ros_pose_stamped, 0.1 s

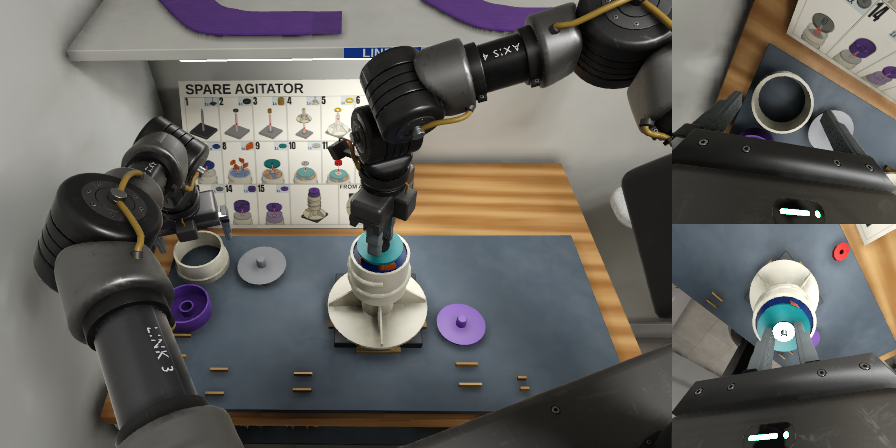R 516 -12 205, 0 0 -100, 64 -77 0, 29. L 738 263 86, 26 -2 -97, -9 -100 0, 110. Base. Camera 27 221 814, 65 -22 -73, -34 -94 -2
right_pose: {position: {x: 0.5163, y: -0.0122, z: 0.2054}, orientation: {x: 0.940, y: 0.340, z: -0.001, w: 0.000}}
right_gripper: {position: 0.0286}
left_pose: {position: {x: 0.7377, y: 0.2632, z: 0.0861}, orientation: {x: 0.990, y: -0.047, z: 0.130, w: 0.006}}
left_gripper: {position: 0.1100}
base: {forward: 0.0000, left: 0.0000, turn_left: 0.000}

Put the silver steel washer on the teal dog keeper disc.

right_pose: {position: {x: 0.5163, y: -0.0131, z: 0.2052}, orientation: {x: 0.940, y: 0.340, z: -0.001, w: 0.000}}
right_gripper: {position: 0.0396}
left_pose: {position: {x: 0.7379, y: 0.2631, z: 0.0859}, orientation: {x: 0.990, y: -0.047, z: 0.130, w: 0.006}}
base: {forward: 0.0001, left: 0.0000, turn_left: 0.000}
